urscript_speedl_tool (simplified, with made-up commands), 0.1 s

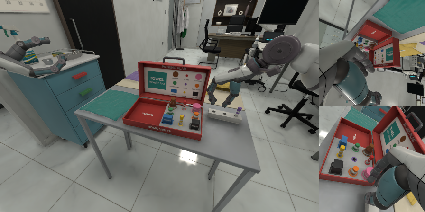R 263 308 456, 0 100 -1, -80 1 60, 25, tips 21 35 153, 30 81 155, 6 81 155. L -379 103 475, 66 -27 70, -58 -77 25, 52, tips 21 -22 153, 30 -94 155, 6 -94 154. Base. Head -6 36. Camera 440, 0 59 81, 100 0 0

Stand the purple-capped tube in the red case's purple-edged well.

right: speedl(in_tool([-0.150, -0.157, -0.008, -0.08, -0.05, 0.12]), a=5)
right: rq_move(200)
right: set_thumb([0.000, 0.000, 0.000])
right: set_index([0.000, 0.000, 0.000])
right: set_middle([0.000, 0.000, 0.000])
left: speedl(in_tool([0.000, 0.000, 0.000, 0.00, 0.00, 0.00]), a=5)
left: rq_move(144)
left: set_thumb([0.000, 0.000, 0.000])
left: set_index([0.000, 0.000, 0.000])
left: set_middle([0.000, 0.000, 0.000])
set_base([0.000, 0.000, 0.00])
set_head([0.00, 0.00])
